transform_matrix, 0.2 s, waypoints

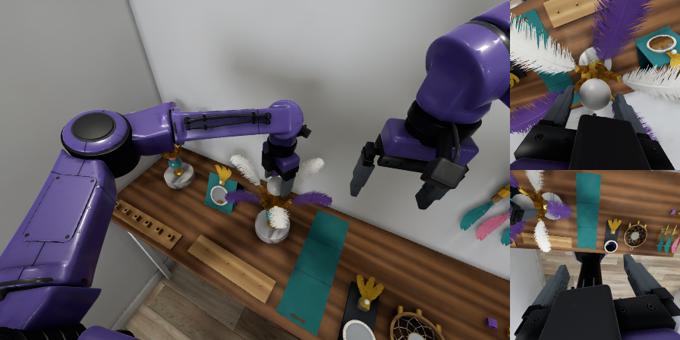R 401 -138 447, 0 0 -100, 0 -100 0, 94. L 540 58 257, 0 0 -100, 71 71 1, 69. Base. Camera 128 20 741, 66 17 -73, 24 -97 0
right matrix: 1.000 -0.002 0.000 0.401 -0.002 -1.000 0.000 -0.138 0.000 0.000 -1.000 0.447; gripper: 0.094
left matrix: -0.707 0.707 0.003 0.540 0.707 0.707 0.005 0.058 0.001 0.005 -1.000 0.257; gripper: 0.069
base: 0.000 0.000 0.000

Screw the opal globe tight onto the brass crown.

right matrix: 1.000 -0.001 0.001 0.401 -0.001 -1.000 0.000 -0.138 0.001 0.000 -1.000 0.447
left matrix: -0.832 0.555 0.000 0.505 0.555 0.832 0.005 0.119 0.003 0.004 -1.000 0.328
base: 0.000 0.000 -0.001
